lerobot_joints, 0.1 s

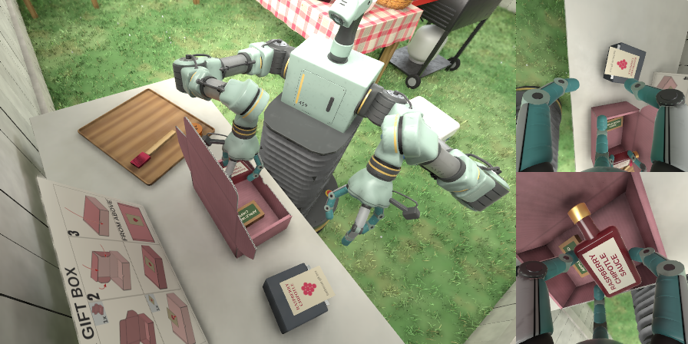R joints 99 18 -74 95 -137 130 21, 515 -39 898, 19 4 -98, -97 -15 -20, 74, tips 0 -46 146, 45 25 147, -35 15 146. L joints 106 49 -71 108 -144 135 18, 520 278 975, 44 6 -90, 88 20 44, 76, tips 0 46 146, 40 -23 146, -40 -23 146. Torso joints 150. Base. Camera 883 211 1534, -53 -26 -81, -56 82 10
{"right_j1.pos": 99.1, "right_j2.pos": 18.1, "right_j3.pos": -73.5, "right_j4.pos": 95.1, "right_j5.pos": -137.4, "right_j6.pos": 130.4, "right_j7.pos": 21.0, "right_grip.pos": 52, "right_thumb_x.pos": 0.0, "right_thumb_y.pos": -45.5, "right_thumb_z.pos": 146.1, "right_index_x.pos": 45.5, "right_index_y.pos": 24.8, "right_index_z.pos": 146.7, "right_middle_x.pos": -35.4, "right_middle_y.pos": 14.5, "right_middle_z.pos": 145.6, "left_j1.pos": 106.4, "left_j2.pos": 49.4, "left_j3.pos": -70.6, "left_j4.pos": 108.1, "left_j5.pos": -144.3, "left_j6.pos": 134.5, "left_j7.pos": 18.3, "left_grip.pos": 53, "left_thumb_x.pos": 0.0, "left_thumb_y.pos": 45.5, "left_thumb_z.pos": 146.4, "left_index_x.pos": 39.7, "left_index_y.pos": -23.0, "left_index_z.pos": 146.3, "left_middle_x.pos": -39.8, "left_middle_y.pos": -22.9, "left_middle_z.pos": 146.3, "t1.pos": 149.6, "forward.pos": 0.0, "left.pos": 0.0, "turn_left.pos": 0.0}

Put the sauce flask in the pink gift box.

{"right_j1.pos": 99.4, "right_j2.pos": 14.4, "right_j3.pos": -79.5, "right_j4.pos": 87.7, "right_j5.pos": -135.6, "right_j6.pos": 132.6, "right_j7.pos": 17.0, "right_grip.pos": 42, "right_thumb_x.pos": 0.0, "right_thumb_y.pos": -38.0, "right_thumb_z.pos": 144.7, "right_index_x.pos": 22.8, "right_index_y.pos": 12.5, "right_index_z.pos": 142.7, "right_middle_x.pos": -20.9, "right_middle_y.pos": 12.4, "right_middle_z.pos": 142.6, "left_j1.pos": 106.4, "left_j2.pos": 49.4, "left_j3.pos": -70.5, "left_j4.pos": 108.1, "left_j5.pos": -144.3, "left_j6.pos": 134.5, "left_j7.pos": 18.3, "left_grip.pos": 53, "left_thumb_x.pos": 0.0, "left_thumb_y.pos": 45.8, "left_thumb_z.pos": 146.4, "left_index_x.pos": 40.2, "left_index_y.pos": -23.4, "left_index_z.pos": 146.0, "left_middle_x.pos": -40.3, "left_middle_y.pos": -22.8, "left_middle_z.pos": 146.0, "t1.pos": 149.6, "forward.pos": 0.0, "left.pos": 0.0, "turn_left.pos": 0.0}
